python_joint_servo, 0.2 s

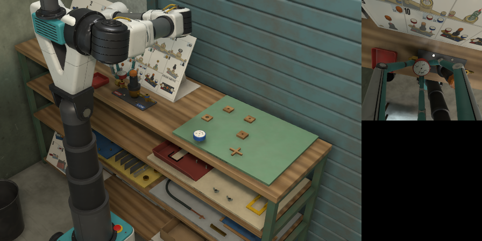R joints 79 -4 -103 94 78 -79 -149, 430 219 943, 0 0 -100, -34 -94 0, 44, tips 0 -29 199, 24 13 199, -24 14 199. Torso joints 498. Base. Camera -761 -1120 1971, 62 52 -59, 64 -77 1
arm.servo_j([1.382, -0.075, -1.793, 1.641, 1.358, -1.379, -2.603])
arm.gripper.move(0.044)
arm.move_thumb(0.000, -0.029, 0.199)
arm.move_index(0.024, 0.013, 0.199)
arm.move_middle(-0.024, 0.014, 0.199)
torso.move(0.498)
base.move(0.000, 0.000, 0.000)

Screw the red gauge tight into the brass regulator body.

arm.servo_j([1.381, -0.074, -1.795, 1.641, 1.356, -1.378, -2.604])
arm.gripper.move(0.029)
arm.move_thumb(0.000, -0.019, 0.196)
arm.move_index(0.011, 0.005, 0.196)
arm.move_middle(-0.012, 0.005, 0.196)
